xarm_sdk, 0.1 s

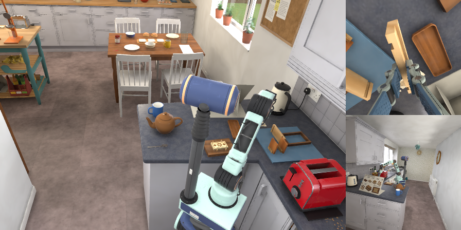R 585 52 1048, 27 13 -95, -33 94 3, 13. Base. Camera -787 -167 2020, 69 42 -59, 56 -82 7
arm.set_servo_cartesian([585.0, 52.3, 1048.0, 178.2, 17.5, -161.2])
arm.set_gripper_position(82)
base.move(0.0, 0.0, 0.0)

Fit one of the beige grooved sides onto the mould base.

arm.set_servo_cartesian([540.9, 92.3, 1049.1, 178.1, 16.2, -176.7])
arm.set_gripper_position(2)
base.move(-0.2, 0.0, 0.0)
